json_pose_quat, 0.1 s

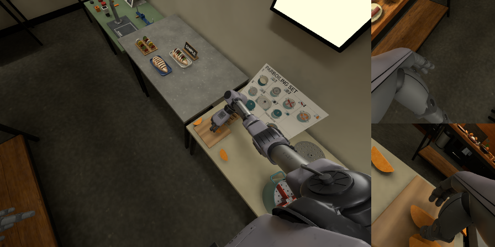R 391 -408 54, 0 9 -100, -5 99 9, 49, tips 15 15 125, 23 79 125, 5 79 125, -11 40 66, -27 38 59. L 426 385 446, 3 -51 -86, -47 -77 44, 96, tips 15 12 123, 26 -105 124, 5 -106 125, -16 -106 122, -40 -102 103. Base. Head -35 66. Camera 209 -34 933, 33 -23 -91, -57 -82 0
{"right": {"position": [0.391, -0.408, 0.054], "rotation": [0.001, -0.026, 0.999, 0.045], "gripper": 0.049, "thumb": [0.015, 0.015, 0.125], "index": [0.023, 0.079, 0.125], "middle": [0.005, 0.079, 0.125], "ring": [-0.011, 0.040, 0.066], "little": [-0.027, 0.038, 0.059]}, "left": {"position": [0.426, 0.385, 0.446], "rotation": [0.254, 0.937, -0.228, 0.079], "gripper": 0.096, "thumb": [0.015, 0.012, 0.123], "index": [0.026, -0.105, 0.124], "middle": [0.005, -0.106, 0.125], "ring": [-0.016, -0.106, 0.122], "little": [-0.040, -0.102, 0.103]}, "base": [0.000, 0.000, 0.000], "head": [-0.612, 1.152]}

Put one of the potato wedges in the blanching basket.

{"right": {"position": [0.391, -0.408, 0.048], "rotation": [0.000, -0.026, 0.999, 0.043], "gripper": 0.050, "index": [0.024, 0.080, 0.125]}}
